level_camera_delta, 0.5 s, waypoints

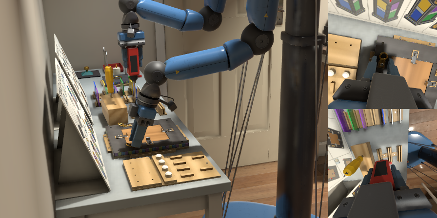R -136 385 1661, 0 100 0, 96 0 26, 46. L -114 543 1284, -34 94 -5, -23 -3 97, 32. Base. Camera 585, -2 33 95, 100 5 0

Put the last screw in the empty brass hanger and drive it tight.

R506500420500500500490 L523478455499500500500 B500500500
